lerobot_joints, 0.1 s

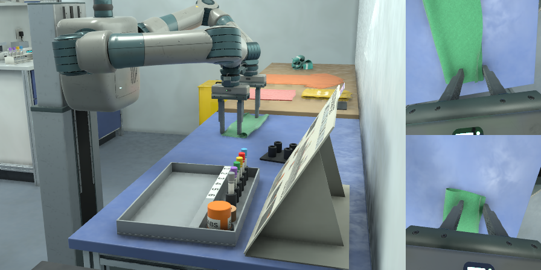R joints 95 -7 -103 98 -88 77 18, 443 174 14, 1 0 -100, -100 6 -1, 52. L joints -49 113 29 122 91 -64 -47, 462 437 14, 1 0 -100, -100 6 -1, 51. Torso joints 611. Base. Camera 816 -1477 472, -27 92 -27, 96 27 -1
{"right_j1.pos": 94.5, "right_j2.pos": -7.3, "right_j3.pos": -102.6, "right_j4.pos": 98.2, "right_j5.pos": -88.0, "right_j6.pos": 76.5, "right_j7.pos": 18.4, "right_grip.pos": 41, "left_j1.pos": -49.1, "left_j2.pos": 112.6, "left_j3.pos": 29.5, "left_j4.pos": 121.8, "left_j5.pos": 90.8, "left_j6.pos": -63.9, "left_j7.pos": -47.2, "left_grip.pos": 40, "t1.pos": 611.0, "forward.pos": 0.0, "left.pos": 0.0, "turn_left.pos": 0.0}

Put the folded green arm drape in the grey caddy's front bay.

{"right_j1.pos": 94.3, "right_j2.pos": -7.0, "right_j3.pos": -102.5, "right_j4.pos": 98.1, "right_j5.pos": -87.8, "right_j6.pos": 76.3, "right_j7.pos": 17.9, "right_grip.pos": 33, "left_j1.pos": -49.2, "left_j2.pos": 112.4, "left_j3.pos": 29.5, "left_j4.pos": 121.3, "left_j5.pos": 91.5, "left_j6.pos": -63.9, "left_j7.pos": -48.0, "left_grip.pos": 32, "t1.pos": 610.7, "forward.pos": 0.0, "left.pos": -0.1, "turn_left.pos": 0.0}
